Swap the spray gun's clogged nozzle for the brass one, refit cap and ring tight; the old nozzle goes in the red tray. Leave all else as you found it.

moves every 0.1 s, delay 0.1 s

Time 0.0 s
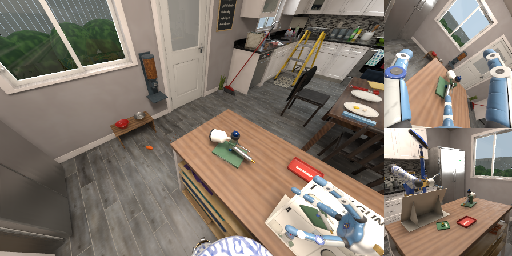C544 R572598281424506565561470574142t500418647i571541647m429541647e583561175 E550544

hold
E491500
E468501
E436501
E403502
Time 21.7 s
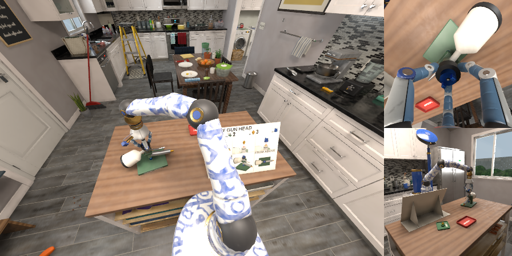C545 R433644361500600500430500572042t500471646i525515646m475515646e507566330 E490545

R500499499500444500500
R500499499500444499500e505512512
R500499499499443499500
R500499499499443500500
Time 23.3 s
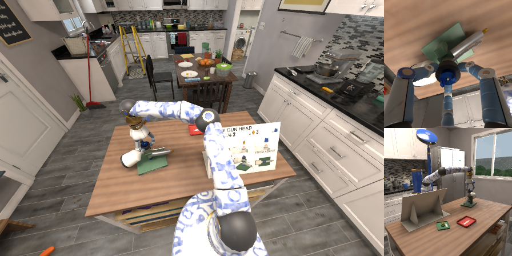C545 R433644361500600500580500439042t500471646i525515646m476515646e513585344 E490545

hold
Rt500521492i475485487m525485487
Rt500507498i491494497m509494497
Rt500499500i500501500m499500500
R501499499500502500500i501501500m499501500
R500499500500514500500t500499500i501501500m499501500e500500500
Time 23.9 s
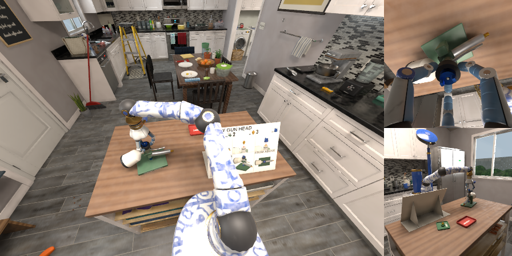C545 R433644361500600500580500440046t500469647i527515647m474515646e513584344 E490545

R500499500500529500500t500499500i501501500m498501500
R500500500500543500500t500495500i504503500m494503500
R500499500501552500500t500494500e499490494
R500499500500556500500m496502500
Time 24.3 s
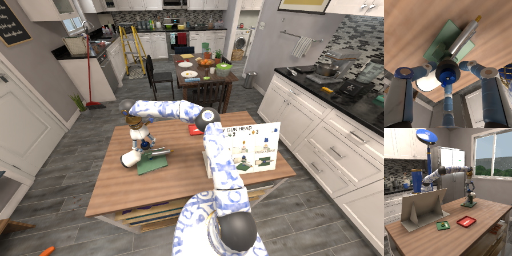C545 R433644361500600500532500405055t500464647i531518647m470518646e512581342 E490545

R500500501500557500500t500499500
R500499501500557500500e498489493
R500499500500557500500
R500500500500557500500
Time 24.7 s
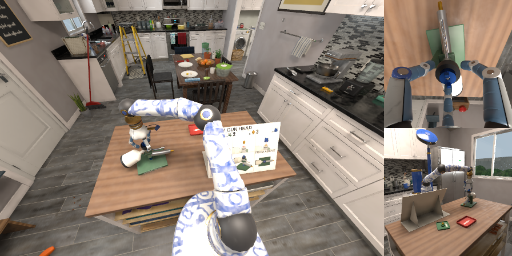C545 R433643361500600500449500414058t500463647i532519647m468519647e511576339 E490545

R500500500500557500500e497489492
R501499500500556500500
R501499500500556500500
R500499500500557500500e496489491
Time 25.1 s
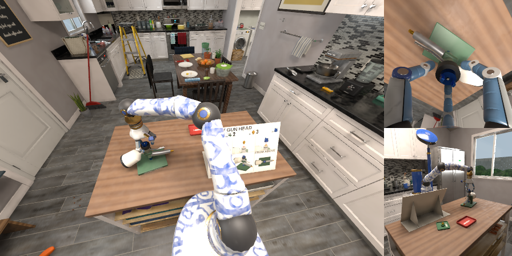C545 R433643361500600500402500482058t500463647i532519647m468519647e509571335 E490545

R500500500500557500500
R500500500501556500500
R500499500501556500500e496491491
R501499500500557501500
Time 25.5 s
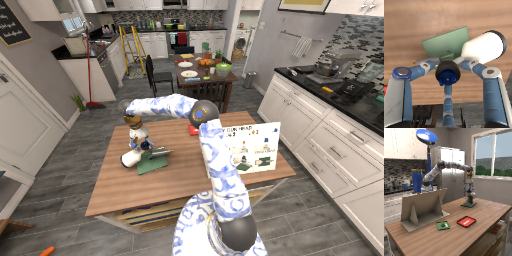C545 R433644361500600500416500554058t500463647i532519647m468519647e507567331 E490545

R501500500500557501500
R500500500500556500500
R500500500500557500500e493493490
R500500500501557500500
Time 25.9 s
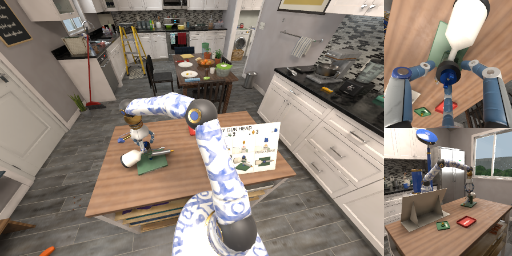C545 R433644362500600500487500599058t500463647i532519647m468519647e505564327 E490545

R501500500500556500500
R500499499500556500500e494494491
R500499500500557500500
R500499500501557500500
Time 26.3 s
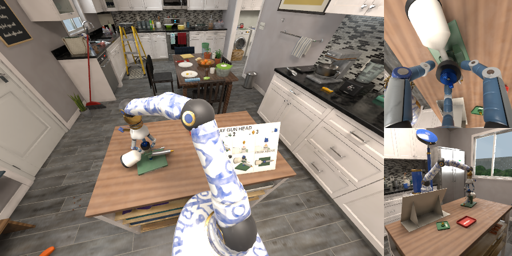C545 R433644361500600499566501575058t500463647i532519647m468519647e501561323 E490545

R500500500501557500500
R500500500501556500500
R501499500500552500500e495497493
R501499499500533500500
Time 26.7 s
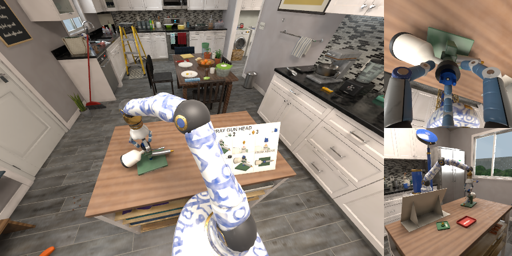C545 R433644362500600500600500500058t500463647i532519647m468519647e498558318 E490545

R500500500500512500500
hold
R500500500
hold
hold
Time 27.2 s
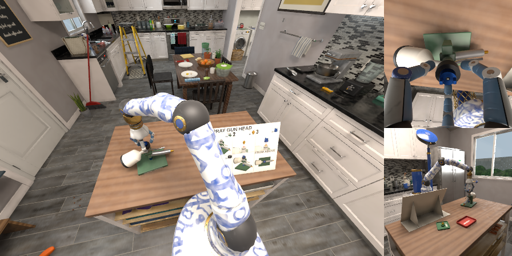C545 R433644361500600500598500480058t500463647i532519647m468519647e497558317 E490545

hold
Rt500505500i496497500m504497500
hold
Rt500505500i496497500m504497500
Rt500505500i495497500m504498500
Rt500505500i495498500m504498500
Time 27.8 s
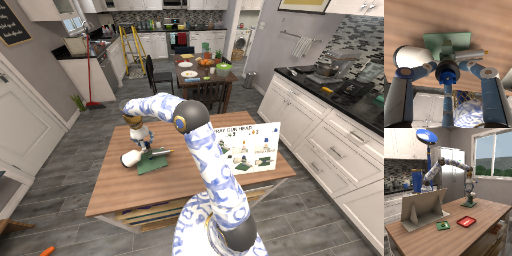C545 R433644361500600500598500480048t500468647i528516647m472516646e497558317 E490545

Rt500500499i499500500m504498500
Rt500506498i493496498m506497498
Rt500516494i481489491m518490492
Rt500526489i469482482m529483483
Rt500528487i467481479m532482480
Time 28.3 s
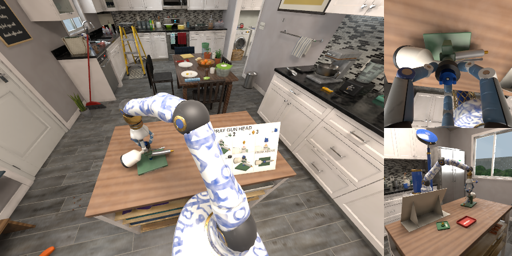C545 R433644361500600500598500480042t500470646i525515646m475514646e497558317 E490545

R500499500500492500500i468481480m531482481
R500499500500479500500
R501499500500464500500
R501499499500452500500
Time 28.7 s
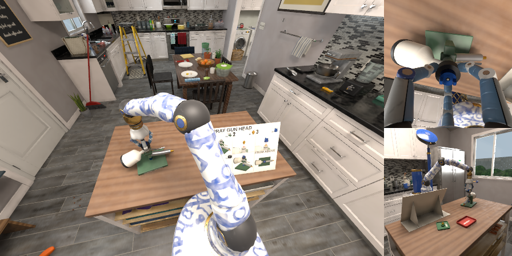C545 R433644362500600500599500511042t500471646i525515646m475514646e498558318 E490545

R501499499500446500500e508505511
R500499499499443500500
R500499500499443500500
R500499499500443500500
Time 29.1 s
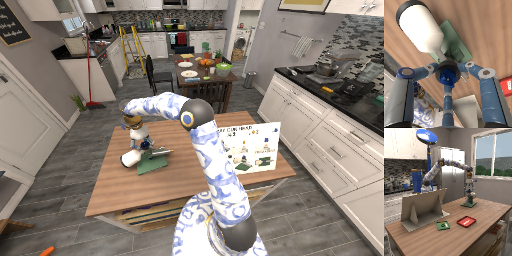C545 R433644361500600500559500581042t500471646i525515646m475515646e501560322 E490545

R501499499500443500500e508506511
R501499499500443499500
R501499499500443499500
R500499499499443500500t500526488i469479480m531481481e508509512
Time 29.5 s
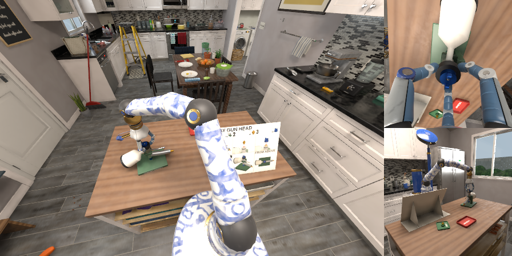C545 R433644361500600501477499597042t500471646i525515646m475515646e505563327 E490545

R500499499499443500500
R501499500500444500500
R501499499500444499500e506511511
R500499499500443499500
